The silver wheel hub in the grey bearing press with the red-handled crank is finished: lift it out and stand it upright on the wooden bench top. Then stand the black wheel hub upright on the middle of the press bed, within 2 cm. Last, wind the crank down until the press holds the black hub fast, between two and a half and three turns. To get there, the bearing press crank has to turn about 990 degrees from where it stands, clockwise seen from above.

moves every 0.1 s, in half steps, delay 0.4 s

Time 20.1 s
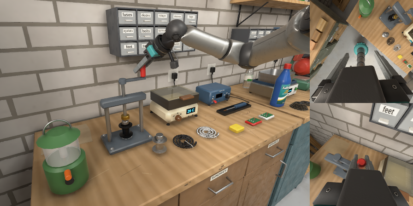C523 R482540434440564548563500578022e583522408 L486487329500600500523500597080e518442272

R507498412
R494500407
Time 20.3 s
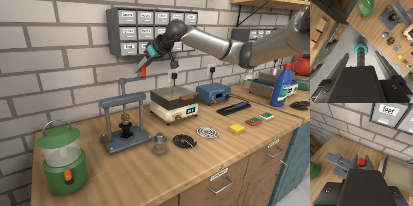C523 R483540433441564549564500577022e583522408 L486487329500600500523500597080e518442272

R475498403
R459498412
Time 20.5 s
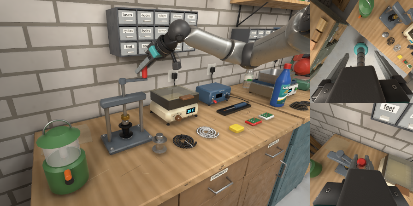C523 R485540428441564549564500577022e584522408 L486487329500600500523500597080e518442272

R439498426
R423498444
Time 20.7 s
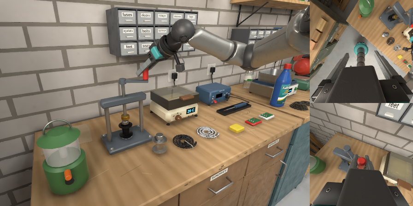C523 R486540420441564549564500577022e583524407 L486487329500600500523500597080e518442272

R411498466
R403498482
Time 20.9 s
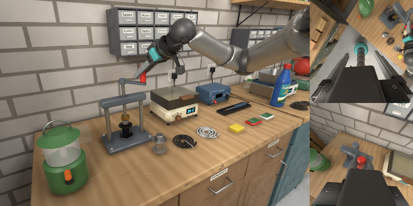C523 R484540411441564549564500577021e577528404 L486487329500600500523500597080e518442272

R404498505
R407498523e442476476
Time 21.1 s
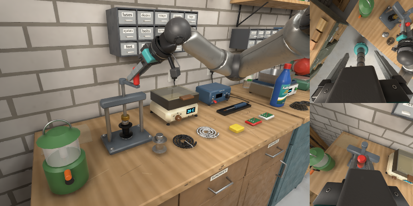C523 R479540403441564549564500577021e568532400 L486487329500600500523500597080e518442272

R414498545
R423498558
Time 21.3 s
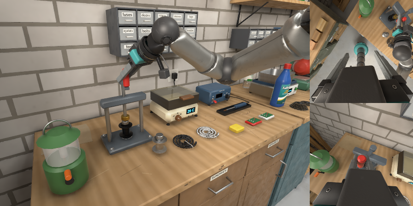C523 R470540399441565548564500577022e559533396 L486487329499600500523500597080e518442272

R438498572
R451498580
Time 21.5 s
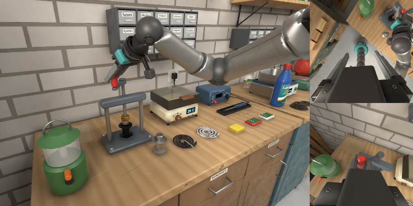C523 R460540399441565549564500577022e551532392 L486487329500600500523500597080e518442272

R469498589
R484498593
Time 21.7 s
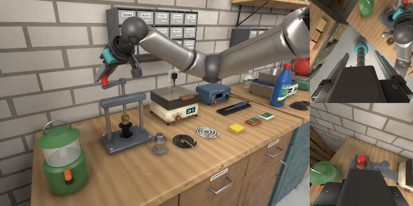C523 R451540404441565548564500577022e546529390 L486487329499600500523500597080e518442272

R504500594
R521500590
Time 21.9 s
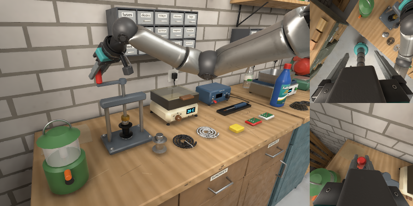C523 R444540411441565548564500577022e542526389 L486487329499600500523500597080e518442272

R543500584
R563500573
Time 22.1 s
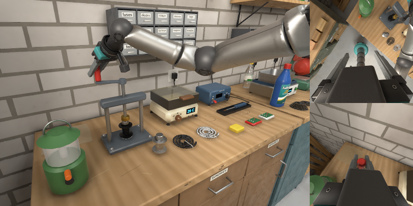C523 R441540421441565548563501577021e540523389 L486487329499600500523500597080e518442272

R581502554
R595502532e592512548
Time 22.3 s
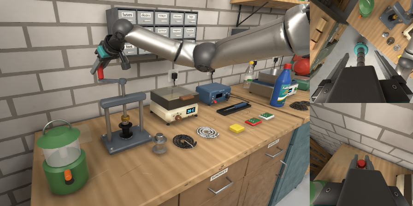C523 R441540430441565548563501578022e540521390 L486487329499600500523500597080e518442272

R602502510e603508548
R601502491e606502541
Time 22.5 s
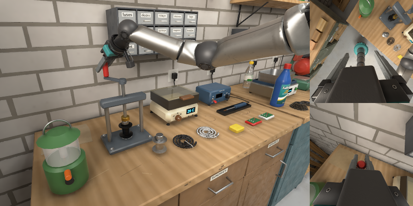C523 R445540438440564548563500577022e544520393 L486487329500600500523500597080e518442272

R593502470
R586502453
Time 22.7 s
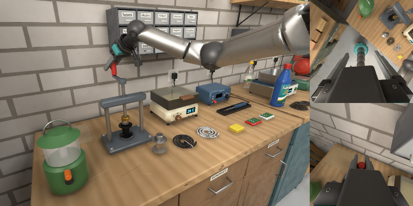C523 R452540444440564548563500577021e550521398 L486487329500600500523500597080e518442272

R575502436
R564502424
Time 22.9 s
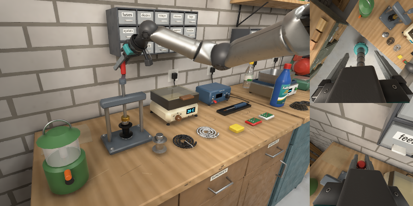C523 R462540446440564549564500577021e561522403 L486487329500600500523500597080e518442272

R546502415
R531502411
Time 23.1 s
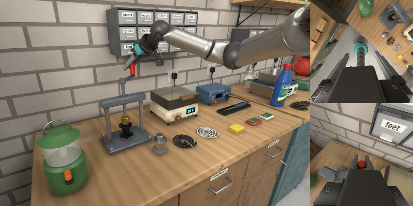C523 R472540443440564549563500578021e572522406 L486487329500600500523500597080e518443272

R516502407
R501502407
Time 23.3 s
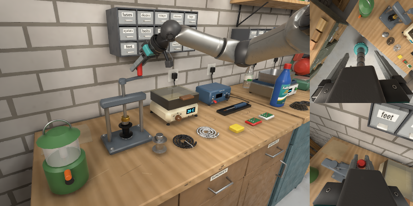C523 R480540437440564549564500577021e581520408 L486487329500600500523500597080e518443272

R482500410
R464500416
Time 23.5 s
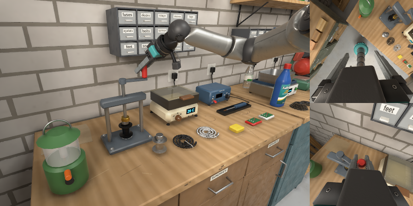C523 R485540428440563549563500577022e586519409 L485487329500600500523500597080e518443272

R442500426
R422500440
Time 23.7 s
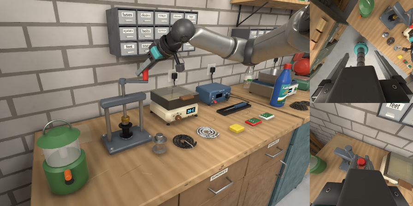C523 R486540419440564549564500577022e584521408 L485487329500600500523500597080e518443272

R409500463
R401500483
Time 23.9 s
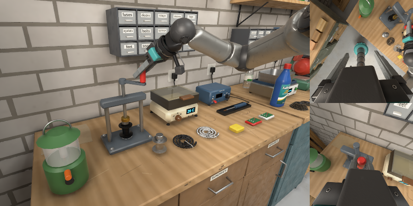C523 R484540411441564549564500577021e578526406 L485487330500600500523500597080e518443272

R401500508e432486469
R403500525e441476475
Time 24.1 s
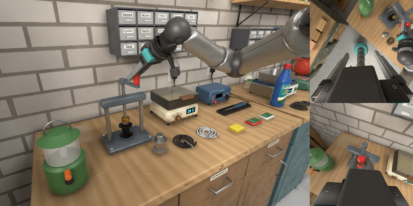C523 R479540403441564549564500577021e568530402 L486487329500600500523500597080e518442272

R412500549
R419500566
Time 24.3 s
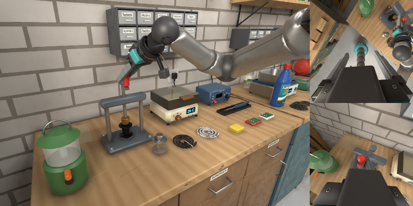C523 R470540399441564549564500577022e559531397 L486487329500600500523500597080e518442272

R429500588
R446500601
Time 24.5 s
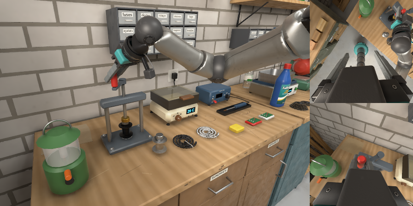C523 R460540399441564549564500577022e551530393 L486487329499600500523500597080e518442272

R468500609
R489500614
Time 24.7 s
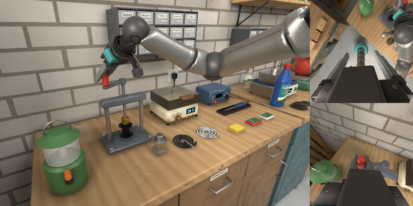C523 R451540403441565548563501577022e546528391 L487487329499600500523500597080e518442272

R511500619
R533500615
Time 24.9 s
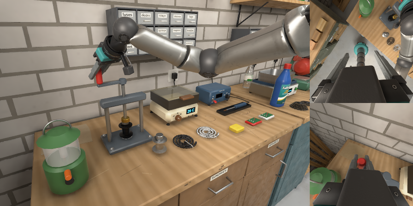C523 R444540411441565547563501578021e542525390 L486487329499600500523500597080e518442272

R560500604503506501500
R581500590502512499500
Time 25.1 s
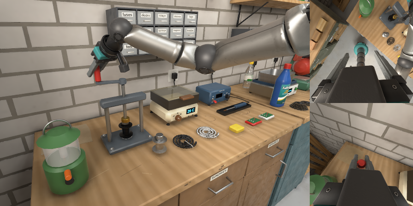C523 R440540420440565548563501578021e540522389 L486487328499600500523500597080e518442272

R601500569499514498500
R612502546499514498500e590512550
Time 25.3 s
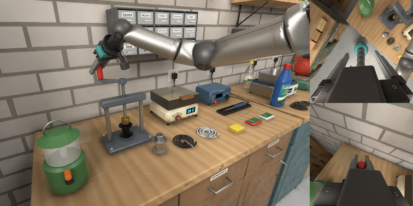C523 R440540430440565548563500578022e540519391 L486487328500600500523500597080e518442272

R615500518499514498500
R610500497500512500500
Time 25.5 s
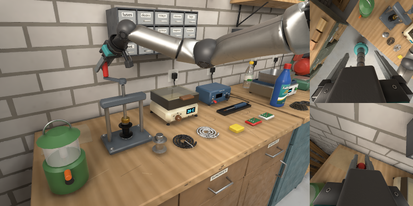C523 R443540438441564549564500577022e543519394 L485487329500600500523500597080e518442272

R597500479502512499500
R584500471500510500500
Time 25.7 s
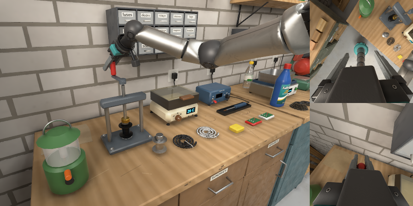C523 R451540445443564552568501573021e549520397 L485487329500600500523500597080e518442272

R567500471499508498500
R556500476
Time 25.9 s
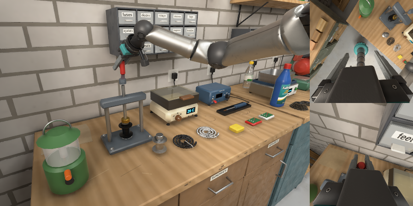C523 R462540447446564555572501570021e558521402 L485487329500600500523500597080e518443272

R539500486499504498500
R527500493
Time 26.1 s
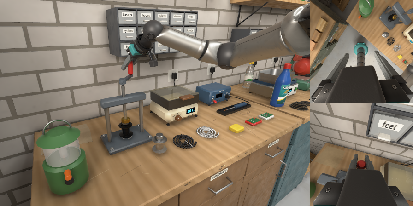C523 R470540446449564558575500566022e566522405 L485487330500600500523500597080e518443272

hold
hold
